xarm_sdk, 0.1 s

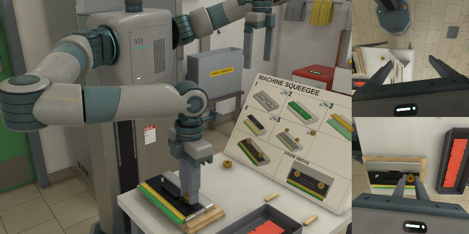R 557 -298 65, 0 0 -100, 95 -32 0, 29. L 452 204 296, 0 0 -100, 0 100 0, 128. Base. Camera 1005 -836 579, -62 68 -39, 75 67 -2
right.set_servo_cartesian([557.3, -298.1, 64.5, 180.0, 0.2, 71.4])
right.set_gripper_position(192)
left.set_servo_cartesian([451.5, 203.9, 296.0, 180.0, -0.1, -179.9])
left.set_gripper_position(850)
base.move(0.0, 0.0, 0.0)

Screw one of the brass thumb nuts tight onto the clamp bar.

right.set_servo_cartesian([557.5, -297.6, 64.5, 180.3, -0.2, 35.4])
right.set_gripper_position(2)
left.set_servo_cartesian([451.8, 204.1, 295.9, 180.0, -0.1, -179.9])
base.move(0.1, 0.1, 0.0)
